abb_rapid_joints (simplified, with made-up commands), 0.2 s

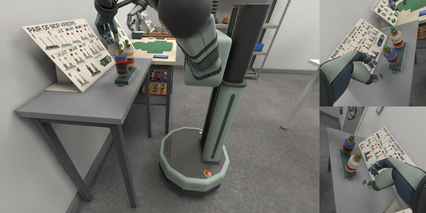R joints 157 53 65 110 58 -39 -47, 415 -162 1040, -10 19 -98, 80 60 4, 28, tips 13 19 104, 20 60 105, 5 60 106, -8 34 55. L joints 154 55 69 109 63 -38 -50, 416 175 1035, -10 -18 -98, -81 59 -2, 29, tips 13 -19 104, 20 -60 105, 5 -60 105, -8 -34 56. Torso joints 546. Base. Camera 174 743 1150, 9 -81 -57, -99 -11 0
T_ROB_R: MoveAbsJ [156.7,53.3,65.2,110.0,58.4,-38.8,-46.9], v10, fine, tool0;
T_ROB_R: g_MoveTo 27.9;
T_ROB_R: Set_thumb [12.7,19.2,104.4];
T_ROB_R: Set_index [19.7,59.6,105.4];
T_ROB_R: Set_middle [5.4,59.7,105.8];
T_ROB_R: Set_ring [-8.2,33.6,55.3];
T_ROB_L: MoveAbsJ [153.8,55.3,68.7,109.1,63.1,-38.4,-50.2], v10, fine, tool0;
T_ROB_L: g_MoveTo 28.7;
T_ROB_L: Set_thumb [12.6,-18.6,104.4];
T_ROB_L: Set_index [19.9,-59.8,105.4];
T_ROB_L: Set_middle [5.1,-60.0,105.2];
T_ROB_L: Set_ring [-8.3,-33.9,55.6];
Set_torso [545.8];
Set_base [0.0,0.0,0.0];

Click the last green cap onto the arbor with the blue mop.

T_ROB_R: MoveAbsJ [156.8,59.3,67.2,109.8,65.4,-38.8,-45.7], v200, fine, tool0;
T_ROB_R: g_MoveTo 27.8;
T_ROB_R: Set_thumb [12.9,19.3,104.4];
T_ROB_R: Set_index [19.7,60.0,105.4];
T_ROB_R: Set_ring [-8.2,33.6,55.4];
T_ROB_L: MoveAbsJ [156.1,60.1,67.2,108.3,67.5,-39.4,-48.9], v200, fine, tool0;
T_ROB_L: g_MoveTo 28.5;
T_ROB_L: Set_thumb [12.7,-18.2,104.4];
T_ROB_L: Set_index [20.0,-60.3,105.3];
T_ROB_L: Set_middle [5.0,-60.2,105.0];
T_ROB_L: Set_ring [-8.3,-34.1,55.2];
Set_base [0.2,0.1,0.0];
